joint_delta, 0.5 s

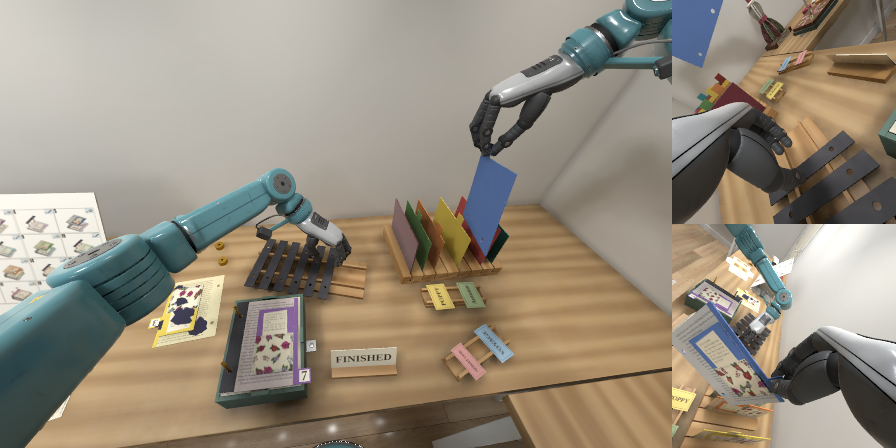R joints 99 58 -59 78 113 -94 -43, 512 -328 358, 1 3 -100, 34 94 3, 0, tips 15 41 124, 21 53 125, 4 53 125. L joints 78 5 -75 51 103 -71 -70, 525 -37 75, -2 -3 -100, 30 95 -3, 34, tips 16 -22 125, 21 -71 125, 4 -71 125. Torso joints 291. Base. Head -7 44. Camera 156 -11 550, 72 -9 -69, -13 -99 0

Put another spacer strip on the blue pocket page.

R513579464716570497980500t501511496i499493497m500496498 L491494498487496509483499t500500500i500500500 B500500500
